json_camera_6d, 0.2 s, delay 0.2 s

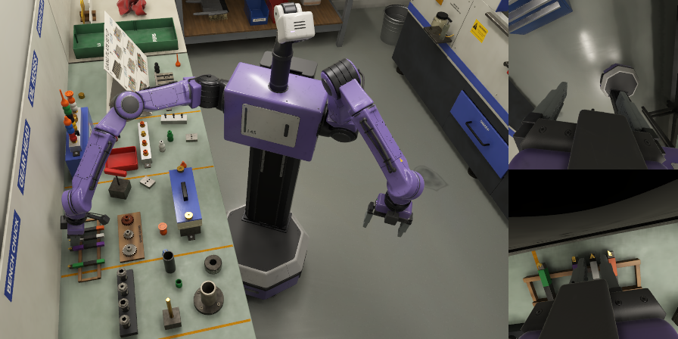R -605 233 1487, -31 65 69, -23 -76 61, 26. L 390 172 1330, -6 64 76, -96 -25 14, 94. Base. Camera 1351, 6 -64 -76
{"right": {"position": [-0.605, 0.233, 1.487], "rotation": [-0.924, -0.034, -0.381, -0.226, -0.757, 0.613], "gripper": 0.026}, "left": {"position": [0.390, 0.172, 1.330], "rotation": [-0.284, 0.724, -0.629, -0.957, -0.254, 0.140], "gripper": 0.094}, "base": [0.000, 0.000, 0.000]}

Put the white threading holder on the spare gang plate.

{"right": {"position": [-0.606, 0.233, 1.488], "rotation": [-0.924, -0.034, -0.382, -0.226, -0.757, 0.613], "gripper": 0.000}, "left": {"position": [0.389, 0.172, 1.330], "rotation": [-0.284, 0.724, -0.629, -0.957, -0.254, 0.140], "gripper": 0.094}, "base": [0.000, 0.000, 0.000]}
